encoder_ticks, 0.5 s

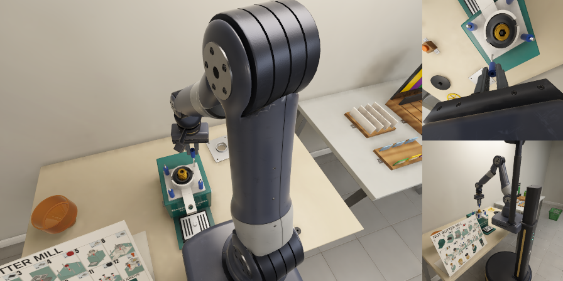R joints -11 26 106 0 48 26, 419 72 259, 1 0 -100, 25 97 0, 16. Torso joints 592. Base. Head -17 53. Camera 12 132 850, 58 -18 -79, -30 -96 0
1919,2342,3250,2046,2593,2343,16,592,0,0,2048,1852,2647

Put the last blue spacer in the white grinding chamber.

1919,2370,3263,2046,2553,2343,11,592,0,0,2048,1852,2647
